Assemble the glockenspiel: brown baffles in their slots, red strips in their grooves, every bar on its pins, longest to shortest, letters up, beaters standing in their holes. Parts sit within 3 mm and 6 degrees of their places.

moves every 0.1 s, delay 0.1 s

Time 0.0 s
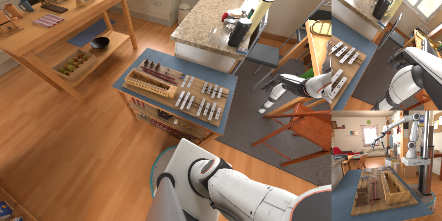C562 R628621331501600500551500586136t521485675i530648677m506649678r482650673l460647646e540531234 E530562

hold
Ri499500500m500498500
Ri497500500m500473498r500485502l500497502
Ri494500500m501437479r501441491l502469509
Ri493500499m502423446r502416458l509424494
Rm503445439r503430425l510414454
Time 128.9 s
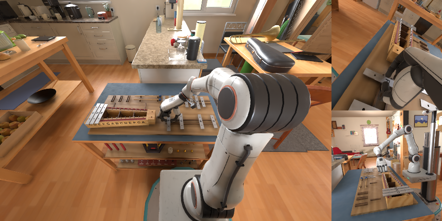C548 R506649361498599484400499505005t524546655i525583657m509562599r486557589l470556580e540534286 E500548

R501490500m500500496r500501496l501501497
R500480499m500500496r500501496l500501497
R498471499m500500496r500501496l500501497
R490463500m500500496r500501496l500501497
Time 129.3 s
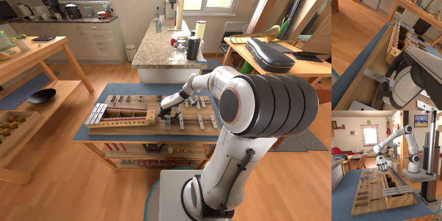C548 R506643361498599485400499505005t524546655i525583657m509562594r486558584l470558576e540534284 E500548

R480462501m500501496r500501497l500501497
R465470501
R455483501m500502498r499502498l500501499
R450491502
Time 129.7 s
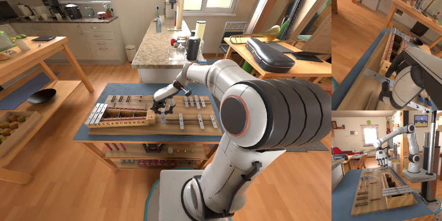C548 R494629362499599485400499505005t524546655i525583657m509563590r486559580l469559572e538533279 E500548

R449494502
R448495502
R449495502
R449495502
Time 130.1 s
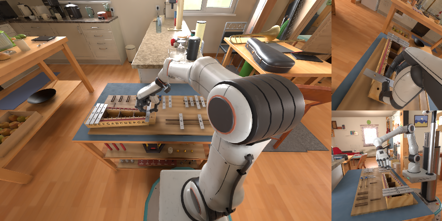C548 R471627363500599484400500505006t524546655i525583657m509564589r485560580l469560572e534533282 E500548

R449495502
R449495502
R450495502
R449496502
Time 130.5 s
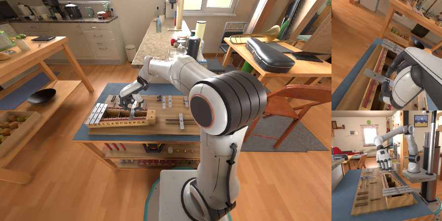C548 R449625364500599484400501505006t524546655i525583657m509564589r485560580l469560572e527536288 E500548

R449497502
R449501502500500502500
R449504502
R452508502
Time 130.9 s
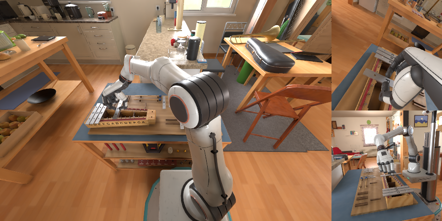C548 R426624365500599483400500504006t524546655i525583657m509564589r485560580l469560572e518541295 E500548

R458510501
R470511501
R483509501
R493505501
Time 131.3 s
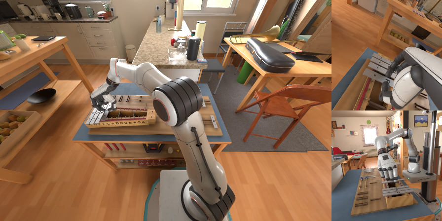C548 R410629366500599483400500504006t524546655i525583657m509564589r485560580l469560572e508547301 E500548

hold
R501500499
R501499499501500501500
hold
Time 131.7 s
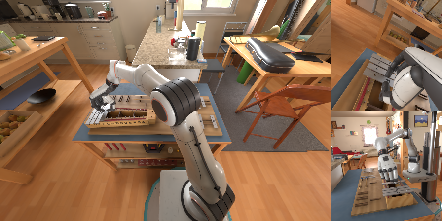C548 R408630366498599484400499505006t524546655i525583657m509564589r485560580l469560572e507548302 E500548

hold
R500500500
R498501499
R497501499500501499500
R496500499
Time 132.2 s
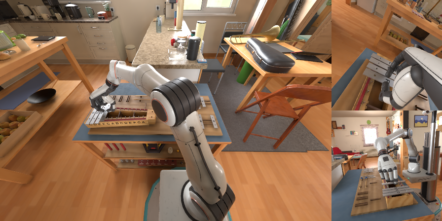C548 R408630366498599484400499504006t524546655i525583657m509564589r485560580l469560572e507548302 E500548

R497500499
R497500499
R497500499500500500500
R497500499
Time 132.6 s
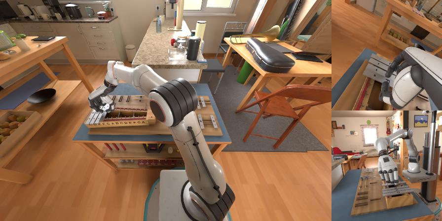C548 R406631366499599484400500505006t524546655i525583657m509564589r485560580l469560572e506549302 E500548

R499501500
R500502500
R501503499
R501503499t502513494r500501499
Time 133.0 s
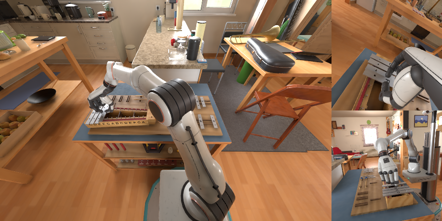C548 R405632366499599484400500505006t524546655i525583657m509564589r485560580l469560572e505550303 E500548

R501503499
R501504499
R501504499
R501503499
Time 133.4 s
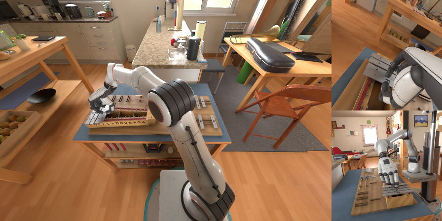C548 R405634366499599484400500505006t524546655i525583657m509564589r486561579l469560572e504550303 E500548

R501499499
R501498499
hold
hold
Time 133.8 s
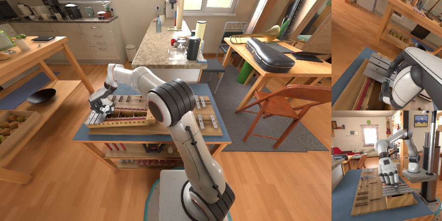C548 R405634366499599484400500505006t524546655i525583657m509564589r486561579l469560572e504550303 E500548

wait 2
Rt502510496i502491496
Rt501503499i501497499
Rt500499500i500501500
Ri499502500
Rt499497500i499503500
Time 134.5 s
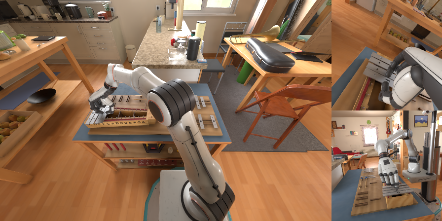C548 R405634366499599484400500505006t525546655i526583657m509564589r486561579l469560572e504550303 E500548

Rt500496500i499506500m500499504r500499502l500499502
Rt500498500m500499505
Rm500499504r500499502
Rr500499502l501499502
